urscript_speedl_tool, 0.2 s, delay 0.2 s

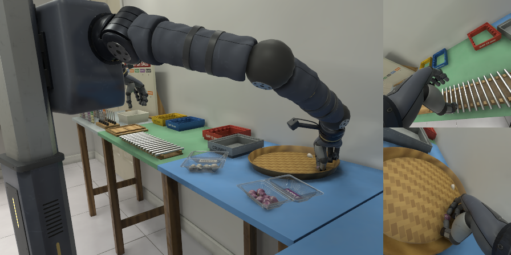R 379 352 867, 1 100 0, 28 -1 96, 6, tips 17 31 106, 18 61 108, 6 43 74, -10 40 66, -21 39 59. L -245 167 1283, 0 100 0, -65 0 -76, 60, tips 15 -10 124, 21 -84 125, 4 -84 125, -12 -85 122, -27 -87 109. Camera 352, -1 22 98, 100 5 0

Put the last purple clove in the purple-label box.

speedl(in_tool([0.001, -0.009, -0.083, 0.00, 0.00, 0.05]), a=5) # right
rq_move(255) # right
set_thumb([-0.003, 0.007, 0.001]) # right
set_index([0.000, -0.005, -0.001]) # right
set_middle([0.000, 0.000, -0.012]) # right
set_ring([0.000, 0.000, -0.012]) # right
set_little([0.000, 0.005, -0.007]) # right
speedl(in_tool([0.000, 0.000, 0.000, 0.00, 0.00, 0.00]), a=5) # left
rq_move(97) # left
set_thumb([0.000, 0.000, 0.000]) # left
set_index([0.000, 0.000, 0.000]) # left
set_middle([0.000, 0.000, 0.000]) # left
set_ring([0.000, 0.000, 0.000]) # left
set_little([0.000, 0.000, 0.000]) # left
